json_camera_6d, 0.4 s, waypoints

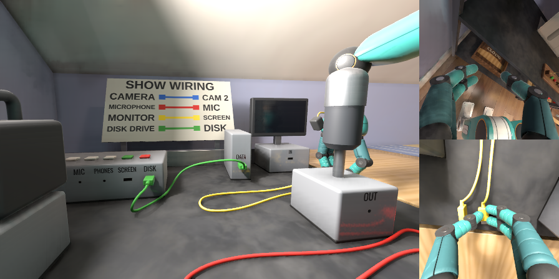R 288 79 425, 0 99 14, -34 -13 93, 3, tips 0 -18 144, 12 2 145, -12 2 144. L -273 391 10, -7 62 78, 73 -50 46, 40, tips 0 29 145, 12 -28 146, -12 -28 146. Base. Camera 936, 0 -99 -12
{"right": {"position": [0.288, 0.079, 0.425], "rotation": [-0.941, 0.046, -0.336, -0.340, -0.134, 0.931], "gripper": 0.003, "thumb": [0.000, -0.018, 0.144], "index": [0.012, 0.002, 0.145], "middle": [-0.012, 0.002, 0.144]}, "left": {"position": [-0.273, 0.391, 0.010], "rotation": [-0.676, -0.603, 0.423, 0.734, -0.497, 0.464], "gripper": 0.040, "thumb": [0.000, 0.029, 0.145], "index": [0.012, -0.028, 0.146], "middle": [-0.012, -0.028, 0.146]}, "base": [0.000, 0.000, 0.000]}

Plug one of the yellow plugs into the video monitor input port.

{"right": {"position": [0.292, 0.078, 0.418], "rotation": [-0.940, 0.052, -0.336, -0.340, -0.122, 0.932], "gripper": 0.026, "thumb": [0.000, -0.021, 0.145], "index": [0.012, 0.023, 0.147], "middle": [-0.012, 0.023, 0.147]}, "left": {"position": [-0.273, 0.391, 0.010], "rotation": [-0.674, -0.604, 0.425, 0.735, -0.495, 0.463], "gripper": 0.040, "thumb": [0.000, 0.029, 0.145], "index": [0.012, -0.027, 0.146], "middle": [-0.012, -0.028, 0.147]}, "base": [0.000, 0.000, 0.000]}
